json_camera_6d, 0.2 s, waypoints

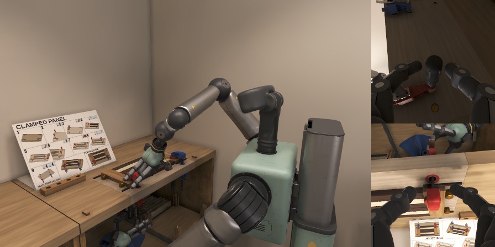R -162 217 1096, -36 81 46, -59 19 -79, 45, tips 0 -32 145, 23 102 129, 0 31 146, -23 100 131. L -258 429 1220, 27 -69 68, -95 -9 29, 31, tips 0 25 145, 23 -102 129, 0 -23 147, -23 -102 130. Base. Camera 1413, 1 -97 -24
{"right": {"position": [-0.162, 0.217, 1.096], "rotation": [0.725, 0.554, -0.410, -0.589, 0.188, -0.786], "gripper": 0.045, "thumb": [0.000, -0.032, 0.145], "index": [0.023, 0.102, 0.129], "middle": [0.000, 0.031, 0.146], "ring": [-0.023, 0.100, 0.131]}, "left": {"position": [-0.258, 0.429, 1.220], "rotation": [0.136, 0.723, 0.678, -0.954, -0.088, 0.285], "gripper": 0.031, "thumb": [0.000, 0.025, 0.145], "index": [0.023, -0.102, 0.129], "middle": [0.000, -0.023, 0.147], "ring": [-0.023, -0.102, 0.130]}, "base": [0.000, 0.000, 0.000]}

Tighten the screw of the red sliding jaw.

{"right": {"position": [-0.162, 0.217, 1.097], "rotation": [0.725, 0.553, -0.410, -0.589, 0.188, -0.786], "gripper": 0.046, "thumb": [0.000, -0.033, 0.144], "index": [0.023, 0.102, 0.130], "middle": [0.000, 0.030, 0.146], "ring": [-0.023, 0.103, 0.128]}, "left": {"position": [-0.258, 0.427, 1.221], "rotation": [0.165, 0.727, 0.667, -0.937, -0.096, 0.336], "gripper": 0.031, "thumb": [0.000, 0.025, 0.145], "index": [0.023, -0.102, 0.129], "middle": [0.000, -0.023, 0.147], "ring": [-0.023, -0.102, 0.129]}, "base": [0.000, 0.000, 0.000]}
